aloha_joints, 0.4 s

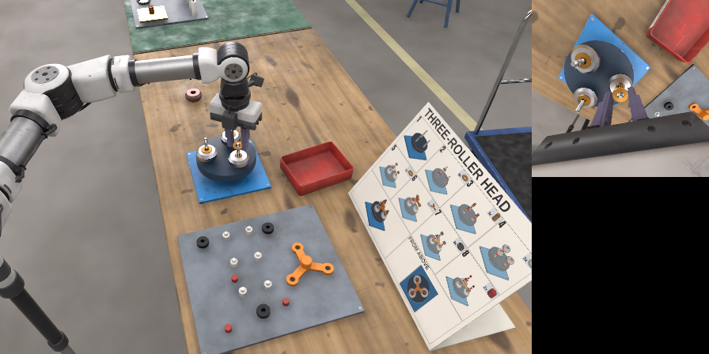R joints -86 95 87 81 85 94 117, 655 418 123, 1 0 -100, 93 -38 1, 27. Torso joints 632. Base. Camera 706 -386 842, 2 69 -72, 100 -2 1
[-1.504, 1.662, 1.514, 1.421, 1.488, 1.634, 2.036, 0.24, 0.632, 0.000, 0.000, 0.000]

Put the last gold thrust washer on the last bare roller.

[-1.508, 1.628, 1.545, 1.433, 1.517, 1.598, 2.032, 0.15, 0.632, 0.000, 0.000, 0.000]
